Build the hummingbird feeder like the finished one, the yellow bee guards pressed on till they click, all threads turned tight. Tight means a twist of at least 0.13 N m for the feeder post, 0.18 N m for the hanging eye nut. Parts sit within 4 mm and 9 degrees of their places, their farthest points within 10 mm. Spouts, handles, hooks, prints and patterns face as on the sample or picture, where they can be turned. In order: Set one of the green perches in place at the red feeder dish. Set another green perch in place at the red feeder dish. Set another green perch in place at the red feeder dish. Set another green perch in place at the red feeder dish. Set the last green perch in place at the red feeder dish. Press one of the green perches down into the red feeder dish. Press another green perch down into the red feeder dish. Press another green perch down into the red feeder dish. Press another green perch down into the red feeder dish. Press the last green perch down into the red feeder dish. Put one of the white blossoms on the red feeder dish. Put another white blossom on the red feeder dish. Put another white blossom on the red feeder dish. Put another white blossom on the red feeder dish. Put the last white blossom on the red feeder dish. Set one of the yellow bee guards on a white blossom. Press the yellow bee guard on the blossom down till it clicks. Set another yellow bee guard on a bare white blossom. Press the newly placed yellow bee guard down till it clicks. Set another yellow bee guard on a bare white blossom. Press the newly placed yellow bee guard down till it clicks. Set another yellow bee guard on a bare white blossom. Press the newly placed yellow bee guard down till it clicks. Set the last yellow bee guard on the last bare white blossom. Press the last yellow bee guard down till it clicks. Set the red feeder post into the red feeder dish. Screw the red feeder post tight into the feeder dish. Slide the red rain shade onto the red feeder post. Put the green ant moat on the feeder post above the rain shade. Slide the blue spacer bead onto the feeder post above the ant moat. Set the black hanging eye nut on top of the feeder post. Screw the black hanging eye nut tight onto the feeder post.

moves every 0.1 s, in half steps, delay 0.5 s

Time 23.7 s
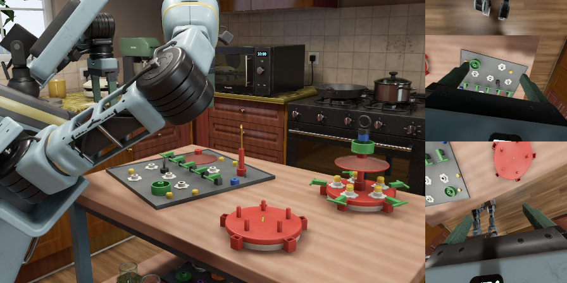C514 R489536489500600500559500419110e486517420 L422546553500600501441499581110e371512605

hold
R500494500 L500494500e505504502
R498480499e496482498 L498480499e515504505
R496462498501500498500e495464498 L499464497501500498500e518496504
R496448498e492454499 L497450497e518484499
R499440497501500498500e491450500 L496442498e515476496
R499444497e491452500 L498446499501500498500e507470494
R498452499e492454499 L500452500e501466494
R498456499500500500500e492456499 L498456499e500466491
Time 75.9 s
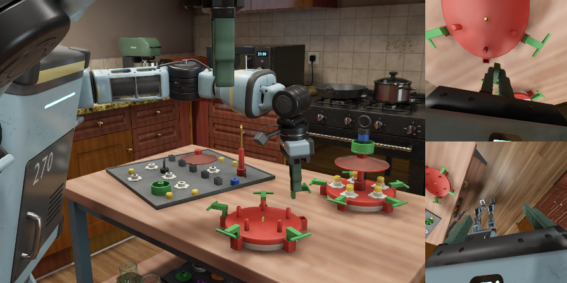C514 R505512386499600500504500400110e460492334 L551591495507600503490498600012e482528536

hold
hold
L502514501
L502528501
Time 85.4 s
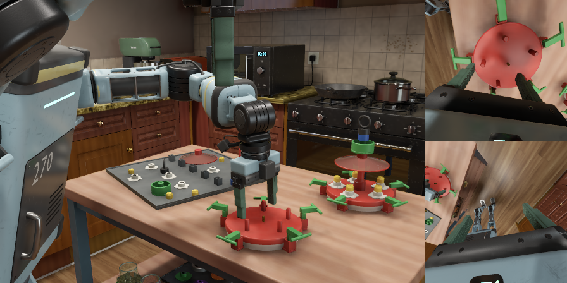C514 R505511386500600500504500400110e459492334 L527595479504600504579495561089e481528539

L535510520501530498500
L524512515502522501500
L516512509501514498500
L507516503502506495500
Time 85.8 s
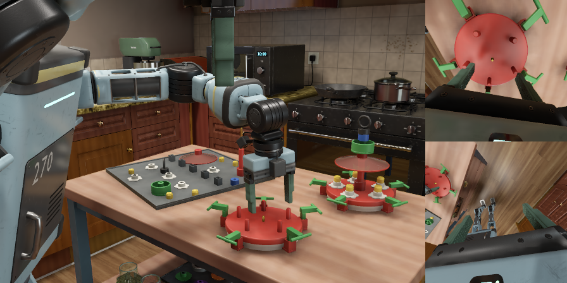C514 R505511386500600500504500400110e459492334 L534596483505600503591495541089e481529538

L502520501501502492500
L498520499500500496500
L497520501498500504500
L500520500498500510500
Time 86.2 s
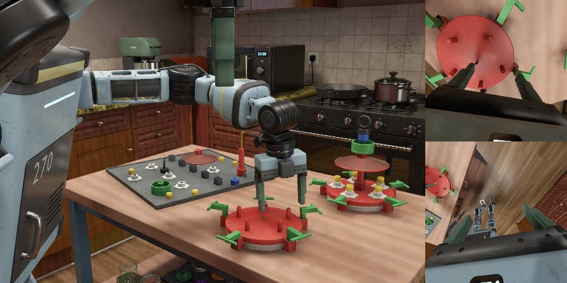C514 R505511386500600500504500400110e459492334 L541598487505600502597495523089e482531537

L500526500499500513500
L500532500499500513500
L500536500499500513500
L500538500498498510500
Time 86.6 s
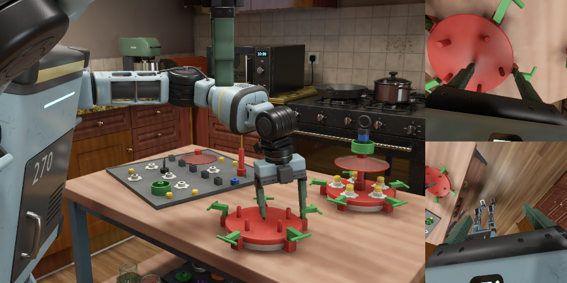C514 R505511386500600500504500400110e459492334 L541601487509600503597491521089e482532538

L500540500499498508500
hold
hold
hold
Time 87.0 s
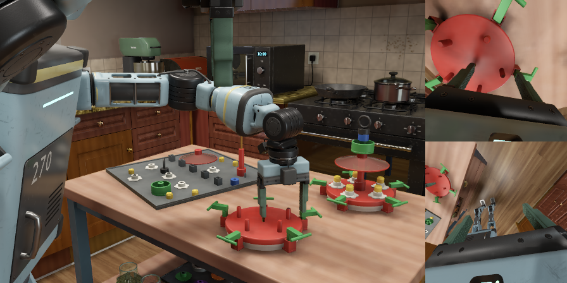C514 R504512386500600500504500400110e459492334 L541603487500600501598500521089e482534534

hold
L500526500500500504500
L500516500
L500508500
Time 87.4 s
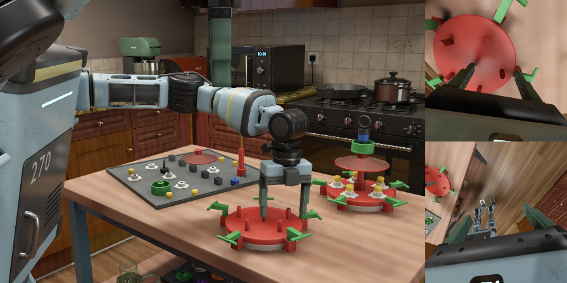C514 R504512386500600500504500400110e459492334 L541603487495600500598505521089e483536532

L500500500
L500490500
L497478501499502502500e500480504
L487468501500510500500
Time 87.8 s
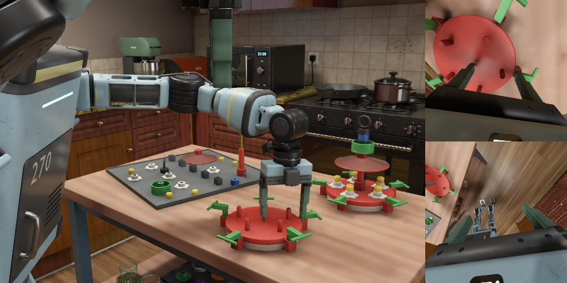C514 R504512386499600500504500400110e460493334 L541603487495600500598505521089e483536531

L475468502500518500500
L465476504499526502500
L458490506499532502500
L456500505501534503500
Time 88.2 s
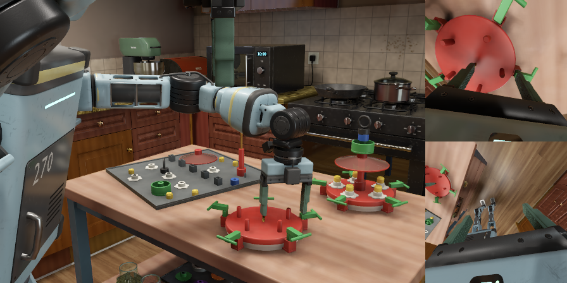C514 R505511386500600500504500400110e459492334 L541602487494600500598506521089e483535532

L455504504501534503500
L454508506501534503500
L454510506499534502500
L456510505499534502500e490498524
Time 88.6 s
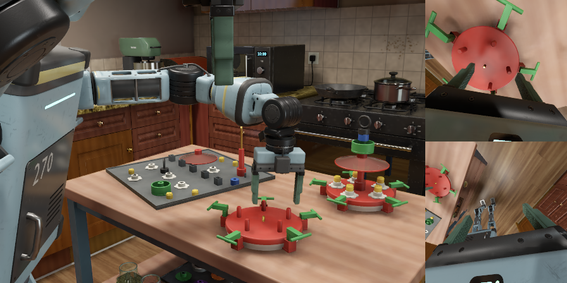C514 R505511386500600500504500400110e459492334 L535596488494600501600506505089e482530537

L461512505501530503500e490496517
L472510503501522503500
L482514501501514503500
L491518500502506505500
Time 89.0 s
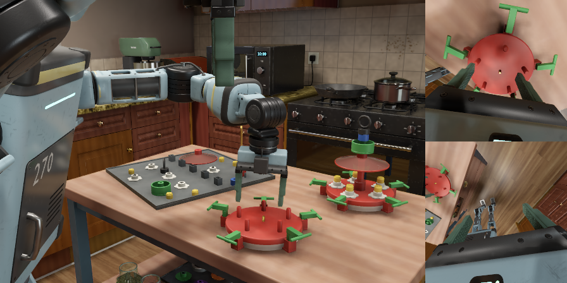C514 R505511386500600500504500400110e460493334 L526596489493600503598507480089e480530544

L498520499503500508500
L500520500500500504500
L500518500497500497500
L499520502497500492500
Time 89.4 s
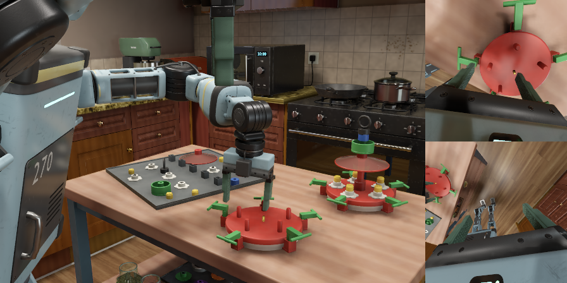C514 R505511386500600500504500400110e459492334 L518598490493600504592508461089e478530548

L499528502496500489500
L499532502496500489500
L499536502495500491500
L499538502496500494500
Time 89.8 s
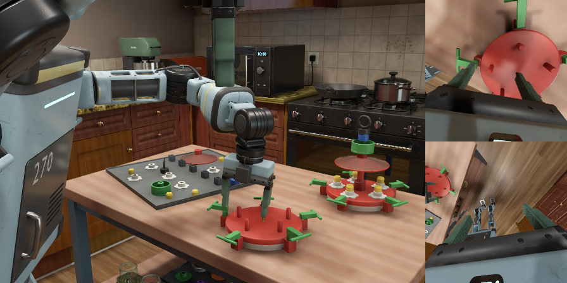C514 R505511386500600500504500400110e459492334 L518601489490599505591511460089e478532546

L499538502497500497500
L499538502498500499500
hold
hold
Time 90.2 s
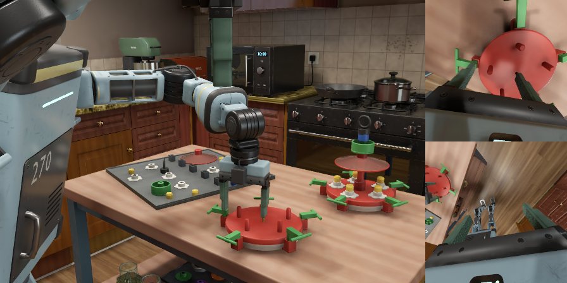C514 R504512386500600500504500400110e459492334 L518603489500600502592501460088e476532550

L499526502499500497500
L499516502497500497500
L499508502
L499500502499500497500
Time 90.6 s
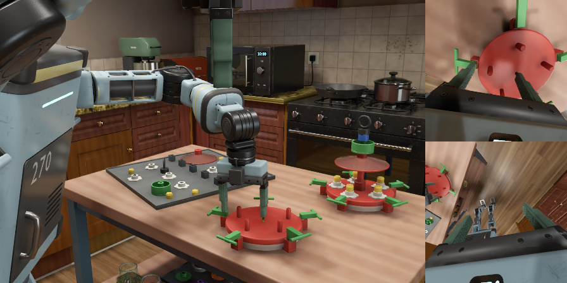C514 R504512386499600500504500400110e459492334 L518603489503600500591497460088e475533552

L500490500
L503478499499502497500e500482500
L510468491498510499500
L516468483500518500500
L526476476500526500500
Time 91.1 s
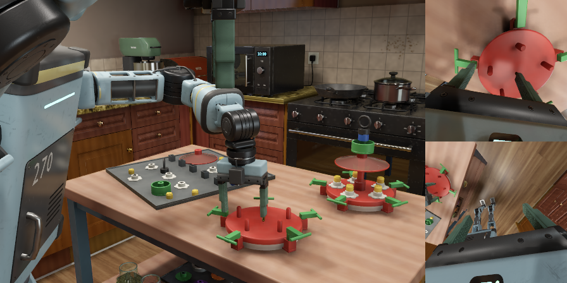C514 R505512386499600500504500400110e460493334 L518603489503600499591497460089e475533553

L532488472500532500500
L533500469500534500500
L533506469500534500500
L533508469498536499500
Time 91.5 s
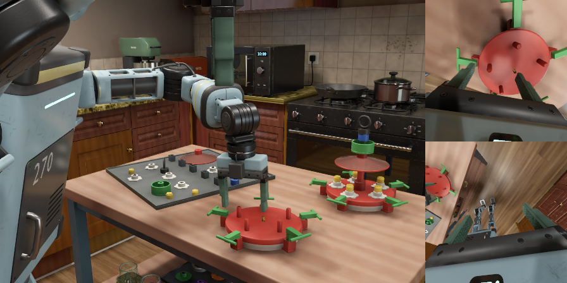C514 R505511386500600500504500400110e459492334 L519599489504600499590496457089e475530553

L533508469498536499500
L531510470500532500500
L529512474501528498500
L522512479499522497500e508504471
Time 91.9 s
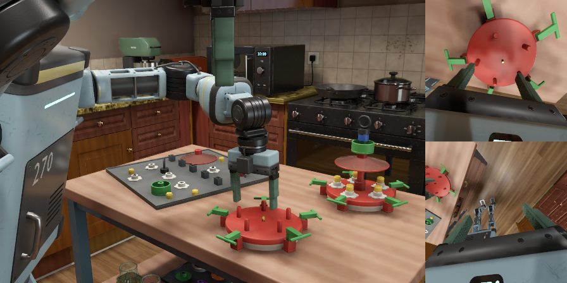C514 R505511386500600500504500400110e459492334 L525595483503600498578496438089e479530546

L514512489498514499500
L506514496495506498500
L499520497493502497500
L500520500
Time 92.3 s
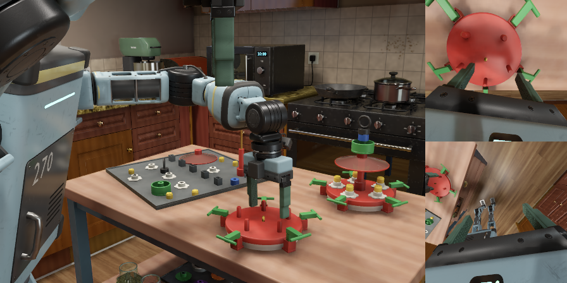C514 R505511386500600500504500400110e459492334 L532597477502600497560496420089e482532537

L500518500502500501500
L500520500507500503500
L499526502511500505500
L499532502512500507500
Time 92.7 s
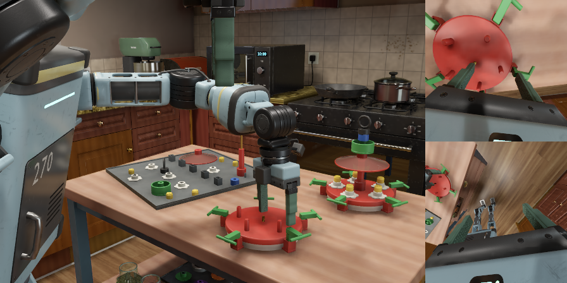C514 R505511386500600500504500400110e459492334 L535599474503600494550494414089e483533533

L499536502510498507500
L499538502508498506500
L499538502505500504500
L499538502
